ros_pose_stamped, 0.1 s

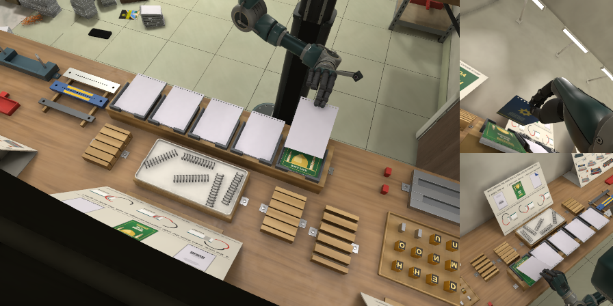R 341 114 154, 97 1 -25, 25 -2 97, 0, tips 15 41 124, 24 51 126, 7 52 125, -10 43 56, -22 42 51. Base. Camera 935 82 817, -46 -18 -87, -38 93 1
pose: {position: {x: 0.3413, y: 0.1142, z: 0.1538}, orientation: {x: 0.564, y: 0.556, z: 0.438, w: 0.425}}
gripper: {position: 0.0000}
thumb: {thumb_x: 0.0150, thumb_y: 0.0408, thumb_z: 0.1241}
index: {index_x: 0.0244, index_y: 0.0513, index_z: 0.1256}
middle: {middle_x: 0.0069, middle_y: 0.0522, middle_z: 0.1252}
ring: {ring_x: -0.0101, ring_y: 0.0430, ring_z: 0.0557}
little: {little_x: -0.0220, little_y: 0.0421, little_z: 0.0508}
base: {forward: 0.0000, left: 0.0000, turn_left: 0.000}

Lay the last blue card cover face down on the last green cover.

pose: {position: {x: 0.3411, y: 0.1204, z: 0.1481}, orientation: {x: 0.560, y: 0.555, z: 0.444, w: 0.427}}
thumb: {thumb_x: 0.0160, thumb_y: 0.0520, thumb_z: 0.1200}
index: {index_x: 0.0218, index_y: 0.0447, index_z: 0.1226}
middle: {middle_x: 0.0060, middle_y: 0.0465, middle_z: 0.1221}
ring: {ring_x: -0.0104, ring_y: 0.0424, ring_z: 0.0558}
little: {little_x: -0.0215, little_y: 0.0417, little_z: 0.0512}
